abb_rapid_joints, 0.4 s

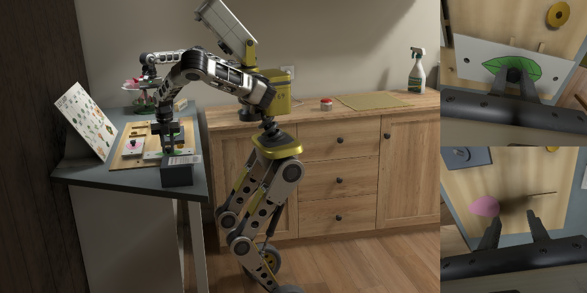R joints 125 72 -117 102 -79 95 -60, 405 -384 131, 0 0 -100, 100 -4 0, 46. L joints 122 17 -129 108 -64 56 -30, 396 64 42, 0 -2 -100, -98 18 0, 23. Torso joints 354. Base. Camera 534 1754 645, -19 -92 -34, -97 23 -7
T_ROB_R: MoveAbsJ [125.3,72.5,-116.7,102.5,-78.7,94.9,-59.6], vmax, fine, tool0;
T_ROB_R: g_MoveTo 46.1;
T_ROB_L: MoveAbsJ [122.4,17.4,-129.3,107.5,-63.7,55.6,-29.5], vmax, fine, tool0;
T_ROB_L: g_MoveTo 22.9;
Set_torso [353.5];
Set_base [0.0,0.0,0.0];

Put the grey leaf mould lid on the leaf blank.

T_ROB_R: MoveAbsJ [125.4,72.6,-116.7,102.6,-78.8,94.9,-59.5], vmax, fine, tool0;
T_ROB_L: MoveAbsJ [124.0,18.5,-127.6,107.5,-62.0,58.1,-31.4], vmax, fine, tool0;
T_ROB_L: g_MoveTo 1.5;
